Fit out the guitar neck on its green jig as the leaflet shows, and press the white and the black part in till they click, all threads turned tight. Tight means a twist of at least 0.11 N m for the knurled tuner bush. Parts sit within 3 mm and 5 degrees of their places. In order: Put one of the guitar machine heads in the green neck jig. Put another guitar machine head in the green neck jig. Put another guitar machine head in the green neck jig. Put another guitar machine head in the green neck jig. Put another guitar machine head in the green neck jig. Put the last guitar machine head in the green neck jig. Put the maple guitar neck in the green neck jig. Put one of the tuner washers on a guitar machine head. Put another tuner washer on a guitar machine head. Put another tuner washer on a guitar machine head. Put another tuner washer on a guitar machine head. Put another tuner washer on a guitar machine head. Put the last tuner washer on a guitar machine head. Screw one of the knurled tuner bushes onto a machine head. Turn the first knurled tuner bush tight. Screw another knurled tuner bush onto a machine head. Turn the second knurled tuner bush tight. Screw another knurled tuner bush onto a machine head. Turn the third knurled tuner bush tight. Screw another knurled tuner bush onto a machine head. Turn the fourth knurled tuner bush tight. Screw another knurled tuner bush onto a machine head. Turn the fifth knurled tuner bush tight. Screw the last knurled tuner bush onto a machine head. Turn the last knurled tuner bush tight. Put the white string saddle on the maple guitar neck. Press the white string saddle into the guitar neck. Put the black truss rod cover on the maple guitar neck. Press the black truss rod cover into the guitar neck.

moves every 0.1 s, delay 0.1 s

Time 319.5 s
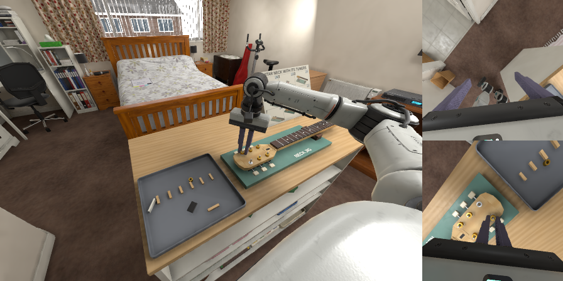C539 R535601360500600501424500565015e598543320 L384567264500600500518500598128e378515191

R502502497500559500500
R501502496500559500500
R500502496500559501500
R500502496500559501500
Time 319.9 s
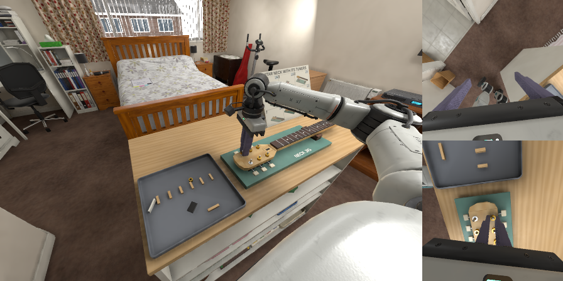C539 R536601359500600501501499600015e599544319 L384568264500600500518500598128e378515191

R499502497499559500500
R498502497499559500500
R497502498500559500500e499498501
R497502498500559500500
